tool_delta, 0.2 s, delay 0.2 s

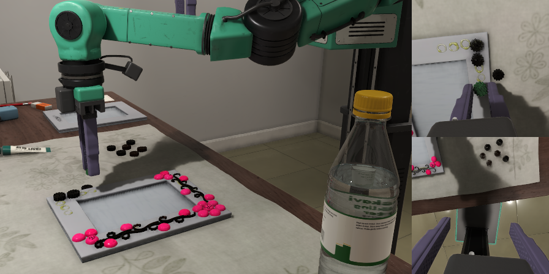R -41 53 901, 0 100 0, -28 0 96, 80. L -190 277 669, 0 100 0, -51 0 86, 19. Camera 1171, 0 32 95, 100 0 0

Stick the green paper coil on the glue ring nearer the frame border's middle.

R500500500 L499499501500500500497
